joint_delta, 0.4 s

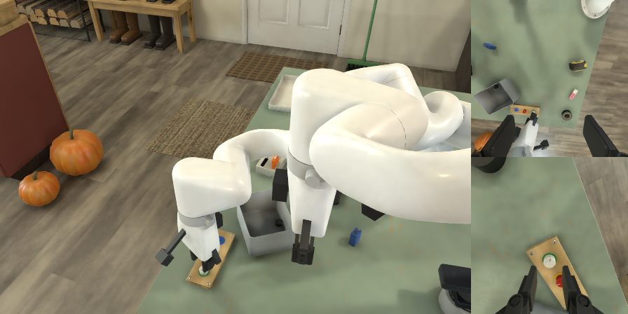R joints 64 54 -44 76 39 65 -39, 595 43 73, 1 1 -100, 81 -58 0, 36. L joints 44 -23 -10 122 -4 81 -144, 367 138 333, 0 0 -100, 0 100 0, 89. Camera 369 558 841, 19 -74 -64, -97 -23 -3

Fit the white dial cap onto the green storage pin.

R499451465442467602522500
